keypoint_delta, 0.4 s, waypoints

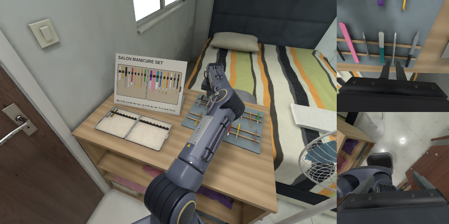R 349 338 -218, 0 100 0, 39 0 -92, 110. L 258 609 760, 13 96 26, -89 0 45, 16. Base. Head 67 44. Camera 660, 0 70 71, 100 0 0

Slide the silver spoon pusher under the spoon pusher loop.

R500500500 L501518503
